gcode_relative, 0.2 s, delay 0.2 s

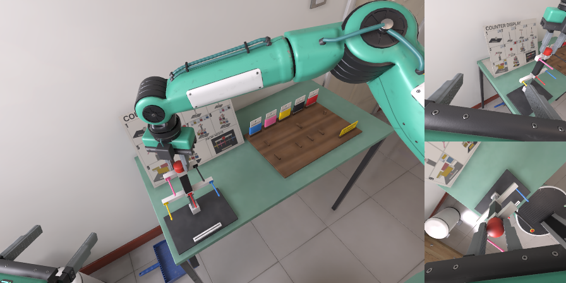R 565 144 1058, 0 1 -100, -57 -82 -1, 29. L 479 410 1100, 79 -46 -40, -53 -84 -9, 110. Base. Camera 196 164 1515, 64 -21 -74, -42 -90 -11

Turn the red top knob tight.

T1 G91 G1 X-0.7 Y0.3 Z-0.2 A0.3 B-0.2 C-15.2 S0.0
